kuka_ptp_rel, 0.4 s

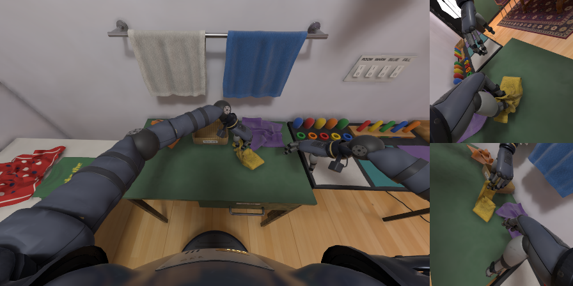R joints -5 78 -11 115 83 -45 -16, 438 -351 933, 0 0 -100, 79 62 0, 96, tips 15 -12 123, 21 106 124, 4 107 126, -13 107 122, -28 104 102. L joints 67 1 -79 56 96 -63 -58, 534 -126 901, 0 0 -100, 23 97 0, 1, tips 15 -36 125, 22 -52 126, 4 -51 126, -13 -47 122, -28 -49 109. Torso joints 752. Base. Head 0 52. Camera 125 -1 1457, 62 0 -79, 0 -100 0

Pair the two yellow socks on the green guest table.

R: PTP_REL {A1 -0.09, A2 0.18, A3 0.13, A4 0.08, A5 0.15, A6 0.04, A7 0.04}
L: PTP_REL {A1 2.42, A2 -6.09, A3 -4.75, A4 -7.03, A5 5.73, A6 1.01, A7 -4.14}
L: GRIP(0.0)
SET_torso({t1 -1.0})
